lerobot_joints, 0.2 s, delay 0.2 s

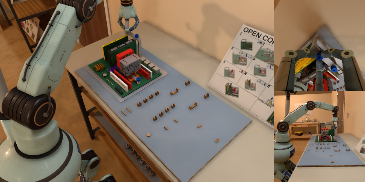R joints -25 40 53 -4 78 99, 563 266 127, 0 0 -100, 30 -95 0, 14, tips 0 -15 131, 14 6 132, -14 7 131. Torso joints 208. Base. Camera -37 -581 726, 42 56 -71, 78 -63 -4
{"j1.pos": -25.4, "j2.pos": 40.3, "j3.pos": 52.8, "j4.pos": -4.4, "j5.pos": 77.6, "j6.pos": 98.5, "grip.pos": 10, "thumb_x.pos": 0.0, "thumb_y.pos": -15.1, "thumb_z.pos": 131.2, "index_x.pos": 13.7, "index_y.pos": 5.9, "index_z.pos": 132.0, "middle_x.pos": -13.5, "middle_y.pos": 7.1, "middle_z.pos": 131.3, "t1.pos": 208.4, "forward.pos": 0.0, "left.pos": 0.0, "turn_left.pos": 0.0}

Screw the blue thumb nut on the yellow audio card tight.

{"j1.pos": -25.4, "j2.pos": 40.2, "j3.pos": 52.9, "j4.pos": -4.6, "j5.pos": 77.2, "j6.pos": 153.3, "grip.pos": 0, "thumb_x.pos": 0.0, "thumb_y.pos": -5.9, "thumb_z.pos": 125.5, "index_x.pos": -1.4, "index_y.pos": 0.9, "index_z.pos": 120.0, "middle_x.pos": -0.6, "middle_y.pos": 1.1, "middle_z.pos": 122.3, "t1.pos": 208.5, "forward.pos": -0.1, "left.pos": -0.2, "turn_left.pos": 0.0}
